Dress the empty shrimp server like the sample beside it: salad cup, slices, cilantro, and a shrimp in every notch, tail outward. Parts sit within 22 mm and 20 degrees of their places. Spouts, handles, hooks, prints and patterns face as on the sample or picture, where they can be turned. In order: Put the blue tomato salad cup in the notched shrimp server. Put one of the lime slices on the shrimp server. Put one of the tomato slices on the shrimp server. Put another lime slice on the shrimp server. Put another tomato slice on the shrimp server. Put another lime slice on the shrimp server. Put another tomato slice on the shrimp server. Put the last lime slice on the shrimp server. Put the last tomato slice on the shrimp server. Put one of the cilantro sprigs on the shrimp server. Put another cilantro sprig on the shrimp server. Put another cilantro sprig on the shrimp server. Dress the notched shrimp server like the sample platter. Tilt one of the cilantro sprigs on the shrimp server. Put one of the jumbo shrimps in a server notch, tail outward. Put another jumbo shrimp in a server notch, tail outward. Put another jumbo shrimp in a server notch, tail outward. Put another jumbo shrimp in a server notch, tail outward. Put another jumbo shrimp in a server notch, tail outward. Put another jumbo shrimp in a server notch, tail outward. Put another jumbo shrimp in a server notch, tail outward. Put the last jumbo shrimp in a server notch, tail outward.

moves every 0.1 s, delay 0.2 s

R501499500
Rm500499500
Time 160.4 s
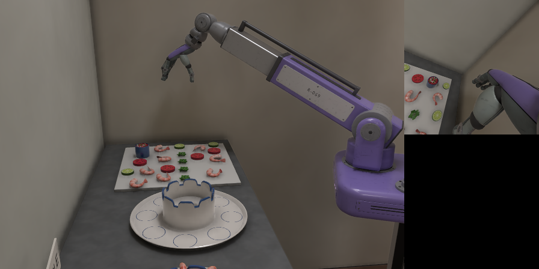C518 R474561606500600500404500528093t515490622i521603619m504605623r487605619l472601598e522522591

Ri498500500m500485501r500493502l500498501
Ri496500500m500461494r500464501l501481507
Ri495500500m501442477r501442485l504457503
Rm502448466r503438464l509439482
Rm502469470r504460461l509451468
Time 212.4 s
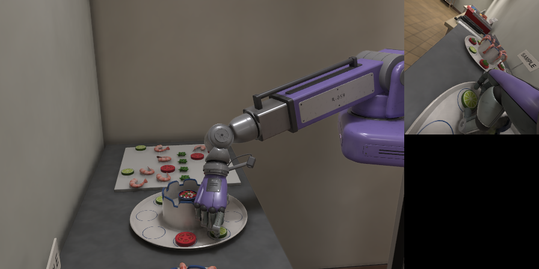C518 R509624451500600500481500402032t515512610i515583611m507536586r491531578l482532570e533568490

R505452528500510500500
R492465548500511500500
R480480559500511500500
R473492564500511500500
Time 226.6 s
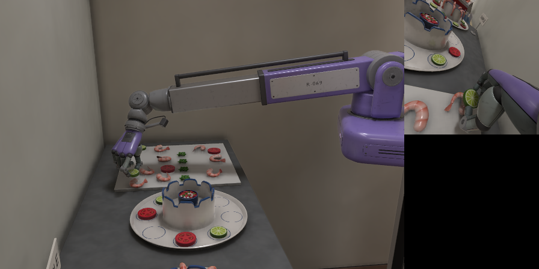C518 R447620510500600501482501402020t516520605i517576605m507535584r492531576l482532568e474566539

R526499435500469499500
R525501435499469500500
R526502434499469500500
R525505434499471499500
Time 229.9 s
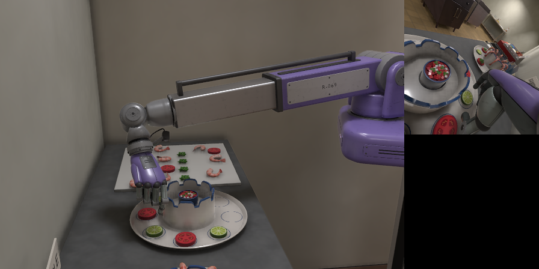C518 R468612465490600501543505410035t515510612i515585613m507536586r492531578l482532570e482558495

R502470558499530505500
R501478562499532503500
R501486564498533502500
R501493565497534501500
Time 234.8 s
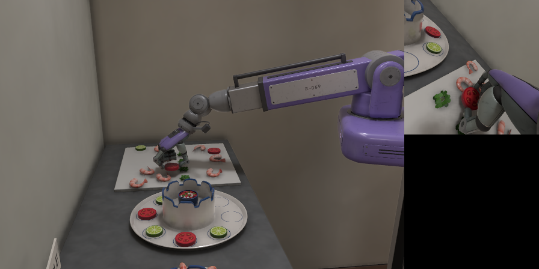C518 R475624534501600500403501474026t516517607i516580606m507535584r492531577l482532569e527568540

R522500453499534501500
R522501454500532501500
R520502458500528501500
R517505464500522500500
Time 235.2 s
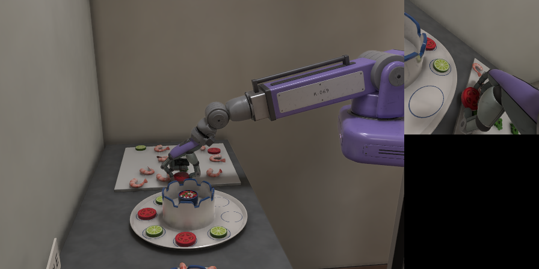C518 R485625513500600500403500523026t516517607i516580606m507535584r492531577l482532569e537568515

R512509475500516500500
R508513485500510500500
R504512493499505500500
R502508498499502499500
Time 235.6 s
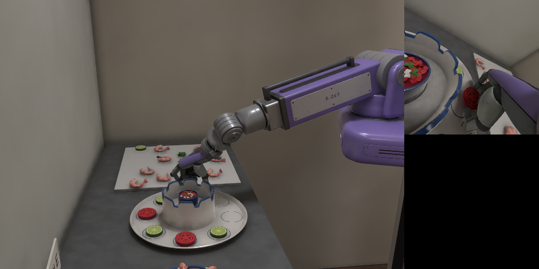C518 R489627502499600501410499545025t516517607i516579606m507535584r492531577l482532569e540572500

R500504500
hold
hold
R501499501
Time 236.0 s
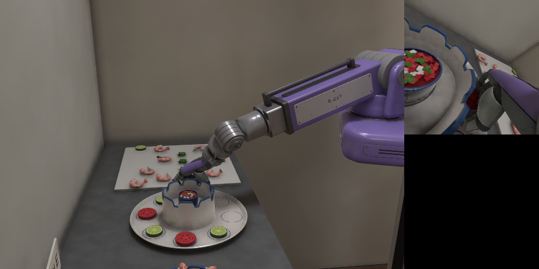C518 R490631501500600500412500547025t516517607i516579606m507535584r492531577l482532569e539573499

hold
hold
hold
R500500501
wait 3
R500498501
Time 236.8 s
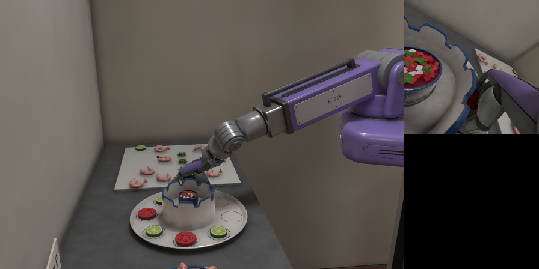C518 R490631501500600500412500547025t516517607i516579606m507535584r492531577l482532569e539573500

R500497501r500500501
Rt500499500i500501501r500500501
Rt500498501i500501502r500500499
Rt499497501i499502503r500500499
Rt499496503i499502504
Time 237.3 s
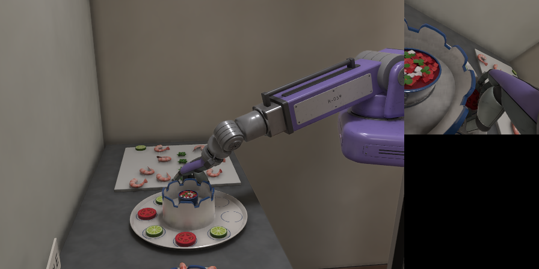C518 R490630501500600500412500547026t516517607i516580606m507535584r492531577l482532569e539573500

Rm500501502r500500501l500500501
R499495504t500500499i500499498
R496488511500501500500
R488484525500503500500t501503500i501497500l500500501
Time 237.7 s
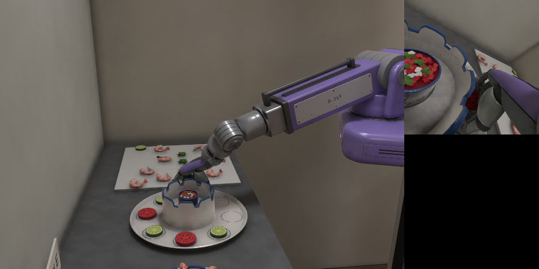C518 R490630501500600500412500547031t515513609i515581610m507536585r492531577l482532569e539573500

R479485541500507500500t500501499i500500499m499500501l500500501
R472490554500510500500
R469494561500513501500i500501499m500500501
R467496564500515501500
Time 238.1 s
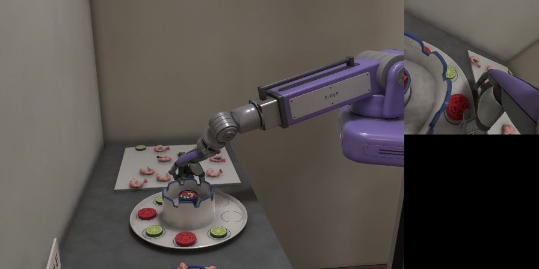C518 R484625512500600500415500552028t515515608i516580608m506536586r492531578l482532570e532569509

R467497565501517500500
R467497565501518500500
R467497565501519501500
R467497565501519501500
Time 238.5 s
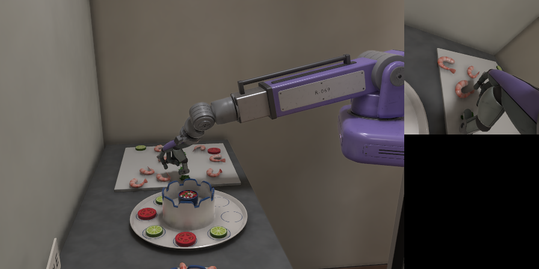C518 R471624537501600499427501568028t515515607i516581608m506536587r492531578l482532570e516568525

R467497565501519500500
R466497565501519500500
R466497565501518501500
R467497564501517501500
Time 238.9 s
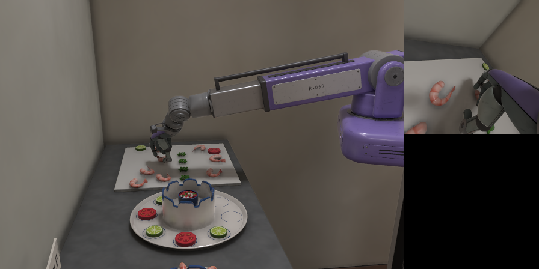C518 R456623565501600499449501586028t515515607i516581608m507536587r492531578l482532570e498568542

R468497563501515500500
R470497559501513500500
R474498552501510501500
R480499540501508501500
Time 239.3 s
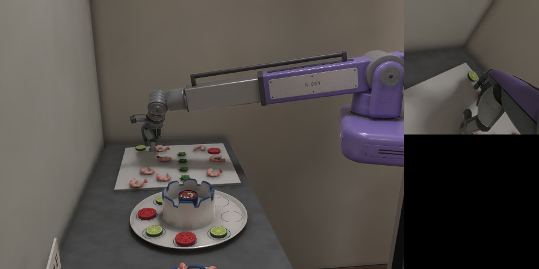C518 R444622586501600500466501594028t515515607i516581608m507536587r492531578l482532570e480568560

R486501529500505501500
R492502518500503500500
hold
hold
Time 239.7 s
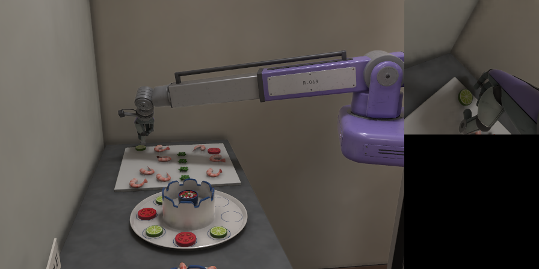C518 R436623601500600499475501597028t515515607i516581608m507536587r492531578l482532570e471568570

R501499500
hold
hold
R501508500
R502517500
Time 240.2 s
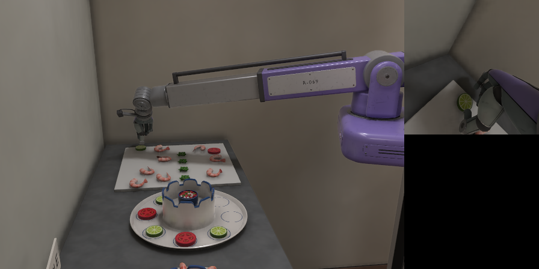C518 R436623602500600500476500597028t515515607i516581608m507536587r492531578l482532570e471569570

R502520500
R502516501
R501508501
R501503500
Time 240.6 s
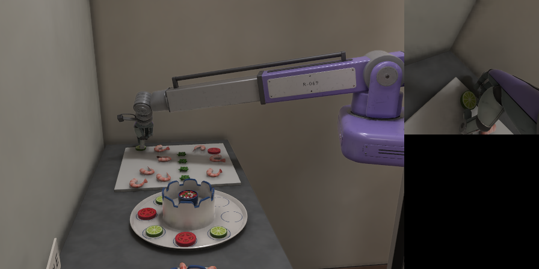C518 R436629602500600500476500597028t515515607i516581608m507536587r492531578l482532570e471575570

hold
Rt501499500
hold
Rt502503499i501497498
R501501501t502505498i501495497
hold
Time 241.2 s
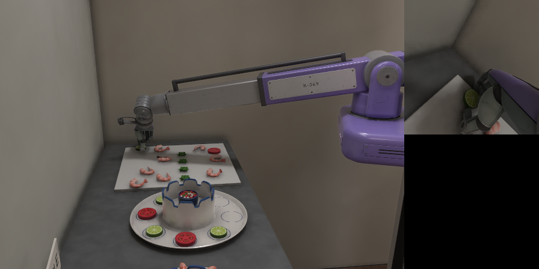C518 R436631602500600500476500597026t516517607i516579607m507536587r492531578l482532570e471575571

R501501501t500504498i500497499
Rt500501500i500499500
R501500500m500500499r500500499
Rm500499498r500500498l501500499
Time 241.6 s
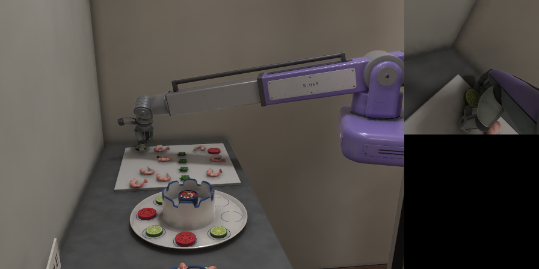C518 R436631602500600500476500597020t517521605i516577605m507536587r492531578l482532570e471576571

hold
Rr500499498
Rm500500499
R501497500
R502493499
R506487493
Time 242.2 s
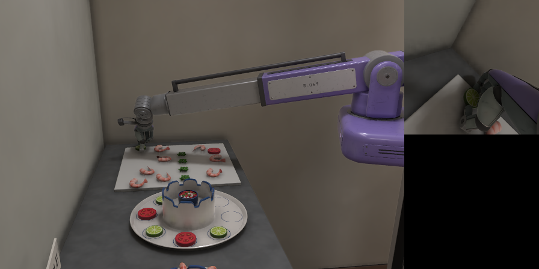C518 R436631602500600500476500597020t517520605i517576605m507535584r492531577l482532569e471576571

R511482485
R521481470500499500500
R529483458500498500500
R535486450500497500500
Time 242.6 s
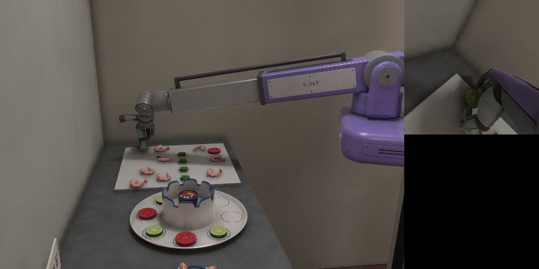C518 R440625596500600500476500597021t517520605i517576605m507535584r492531576l482532569e475571565

R537489446500497500500r500500499
R538491444500497500500
R538493444500497500500
R538496444500497500500
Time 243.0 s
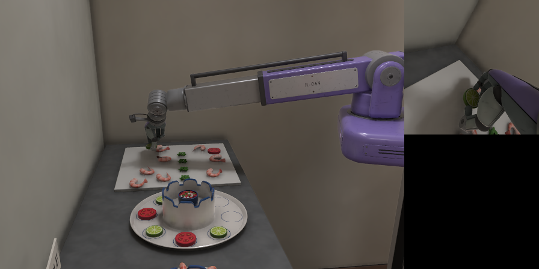C518 R455621573499600501471499596021t517520605i517576605m507535584r492531576l482532569e490567547

R538498444499497499500
R538499444499497499500
R538499444499496499500
R539499444499496500500
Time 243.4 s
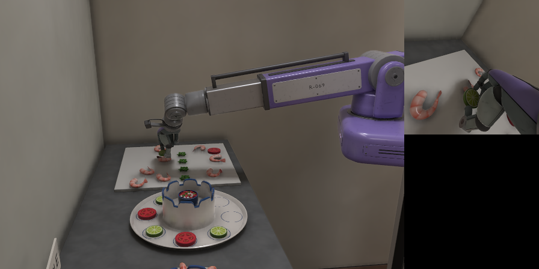C518 R468620554500600501468499595021t517520605i517576605m507535584r492531576l482532569e506566529

R538500444499496500500
R538501444499496499500
R538502445499497499500
R538503444499497499500
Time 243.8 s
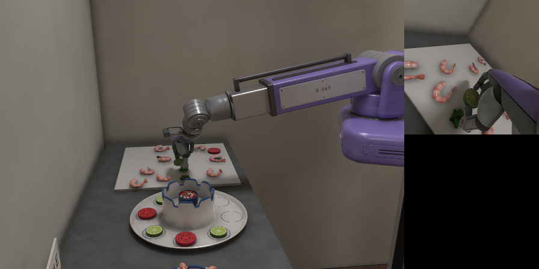C518 R483620532499600501463499593021t517520605i517576605m507535584r492531576l482532569e522565512

R538505444499497500500
R537507445499497500500
R535508447499497499500
R532510453
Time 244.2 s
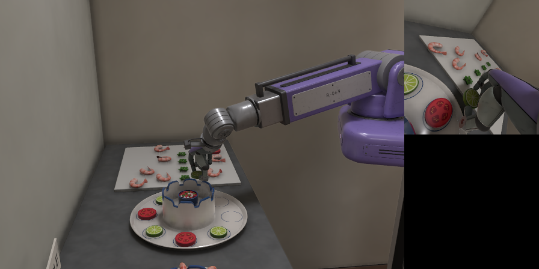C518 R498622510499600501459499591021t517520605i517576605m507535584r492531576l482532569e536567495

R526513461499498499500
R518516473
R511517484
R505515493
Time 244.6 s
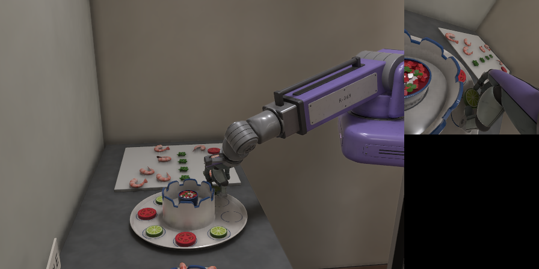C518 R508627494499600500457499590021t517520605i517576605m507535584r492531576l482532569e546570483

R502510498
R500505500500500500500
hold
Ri500499500
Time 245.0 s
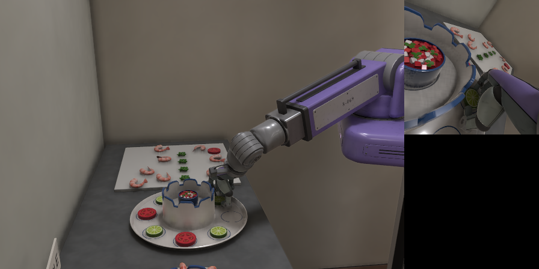C518 R510631492500600500457500590021t517520605i517576605m507535584r492531576l482532569e546574481

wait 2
R500499501
R500498501i501500500r500500499
Rt500499500i500501500r500500501
Rr500500501
